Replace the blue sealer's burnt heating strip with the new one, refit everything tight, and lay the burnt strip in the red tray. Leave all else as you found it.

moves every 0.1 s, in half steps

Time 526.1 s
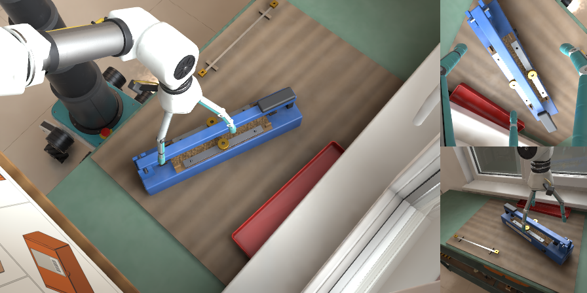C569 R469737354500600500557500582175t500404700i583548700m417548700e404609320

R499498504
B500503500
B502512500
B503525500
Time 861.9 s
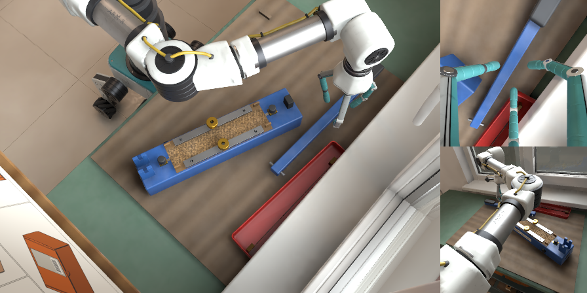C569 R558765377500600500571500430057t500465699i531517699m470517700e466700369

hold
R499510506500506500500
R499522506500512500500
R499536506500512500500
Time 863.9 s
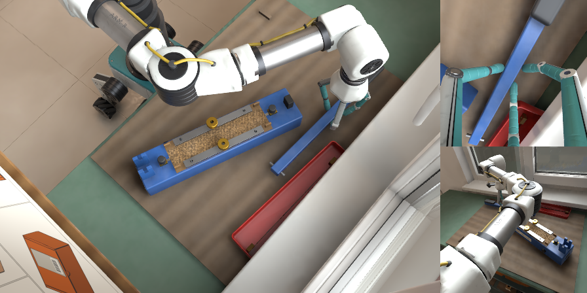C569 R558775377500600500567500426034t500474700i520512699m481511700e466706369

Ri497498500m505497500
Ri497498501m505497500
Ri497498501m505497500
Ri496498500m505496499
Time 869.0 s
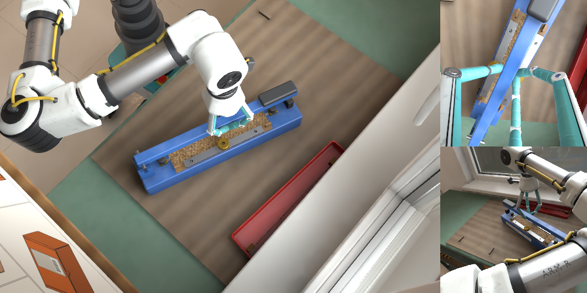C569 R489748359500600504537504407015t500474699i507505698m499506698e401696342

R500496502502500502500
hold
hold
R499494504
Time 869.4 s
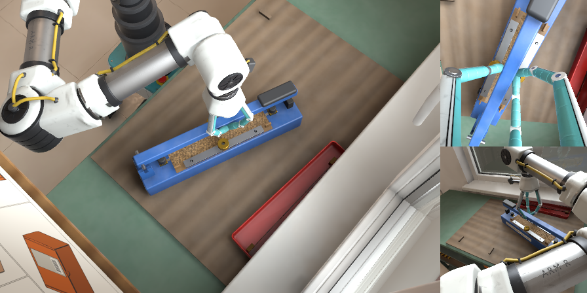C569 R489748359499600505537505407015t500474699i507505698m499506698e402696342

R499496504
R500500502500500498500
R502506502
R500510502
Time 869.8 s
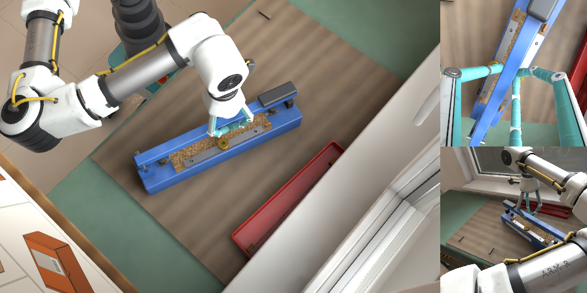C569 R489749359500600505537505407015t500474699i507505698m499506698e401696342

R499510504
R499510504
R499508504
R501506504
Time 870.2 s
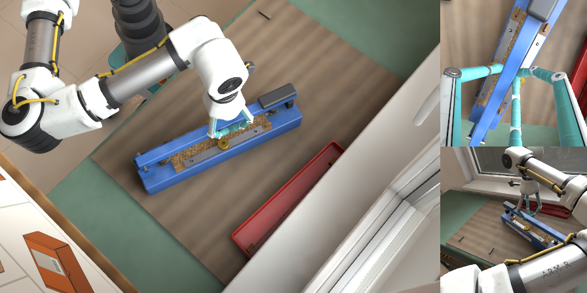C569 R489751359500600505537505407015t500474699i507505698m499506698e401697342

R501504504
R498504502
R498504502
R500504502
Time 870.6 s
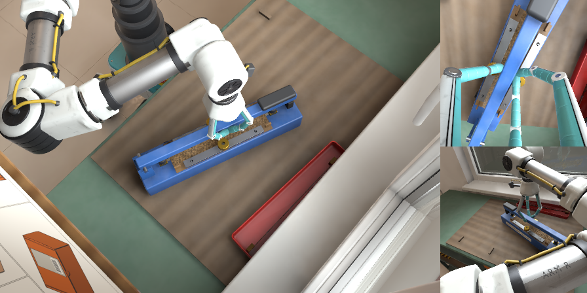C569 R489753359500600505537505407015t500474699i507505698m499506698e401698342

R501504504
R499504504
R499506504
R499506504
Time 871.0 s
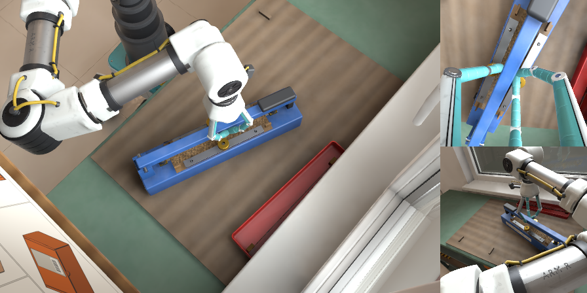C569 R489754359500600505537505407015t500474699i507505698m499506698e400699342

hold
R500500502
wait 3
R501498504t500518495i482488491m518485490
Rt500506499i494496498m506495497
Rt500499500i501500500m499500500
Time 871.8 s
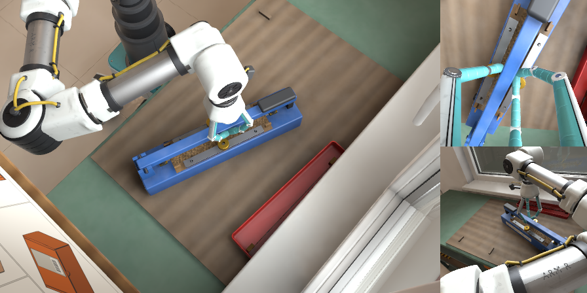C569 R489755359500600505537505407017t500473699i507506698m498507699e400699342

Rt500499500i501501500m499501500
Rt500498500i502500500m499500500
Rt500498500i502500500m498500500
Rt500494500i507503500m493502500
Rt500489501i519510501m480507500
Rt500484501i522512501m467513500
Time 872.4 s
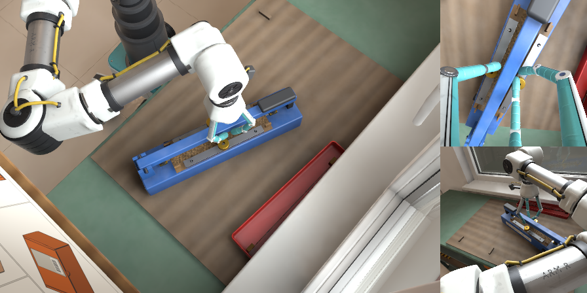C569 R489755359500600506537505407033t500465699i516510699m490510699e401699342

R498498502t500487500i518509500m475511500
Rt500494500i509504500m487506500
Rt500501500m498501500
R499498504t500503500
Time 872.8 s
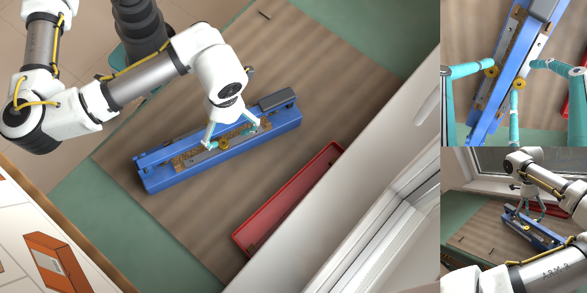C569 R489755359500600506537505407070t500454700i534519699m465520699e400699342

Rt500504500
Rt500504500
Rt500504500
Rt500503500
R499484504t500495500i507504500m494503500
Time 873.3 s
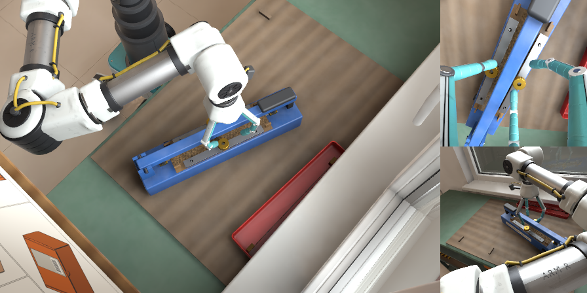C569 R489755359500600506537505407067t500460700i534519699m465520699e400699342

R494462507t500489500i511506500m490505500
R487426516
R471394529m495503500
R457374540
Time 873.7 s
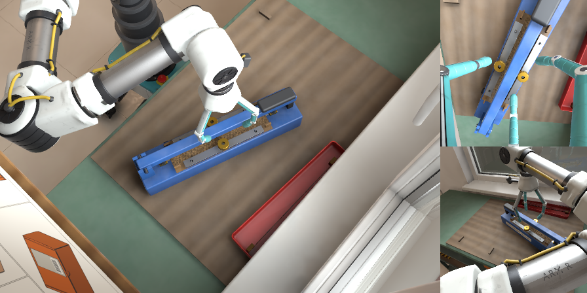C569 R487743361500600505537505407089t500449700i544525699m456525699e400696342

R445366550e470434506
R442382551e468434508
R449408547e468444508
R462444535
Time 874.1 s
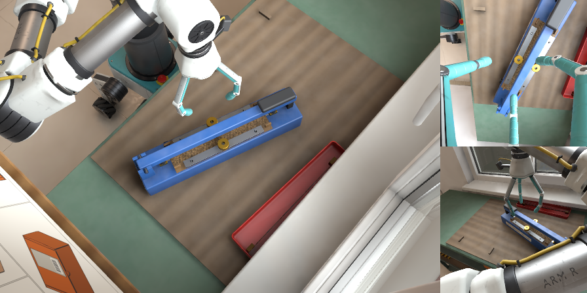C569 R478725369500600505537505407090t500449700i545525699m456526699e396685343

R481470521
R492488511
hold
hold
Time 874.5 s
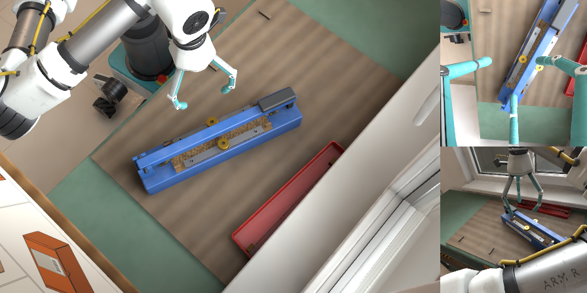C569 R476723370500600506537505407090t500449700i545525699m456526699e394683343

hold
hold
hold
hold
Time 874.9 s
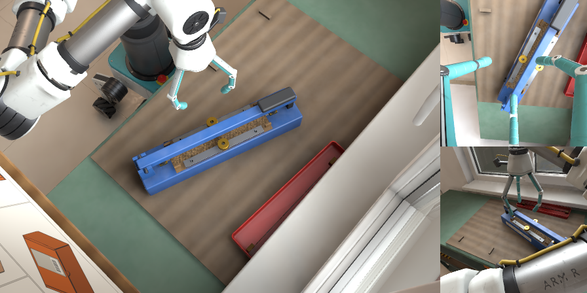C569 R476723370500600506537505407090t500449700i545525699m456526699e394683343

hold
hold
hold
hold
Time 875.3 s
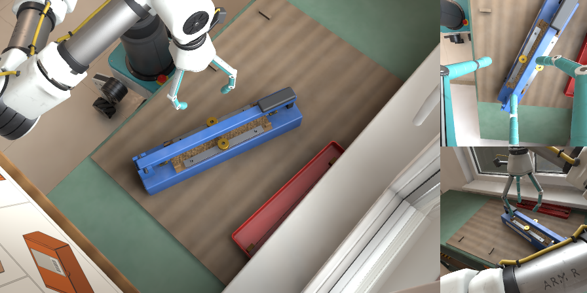C569 R476723370500600506537505407090t500449700i545525699m456526699e395683343

done
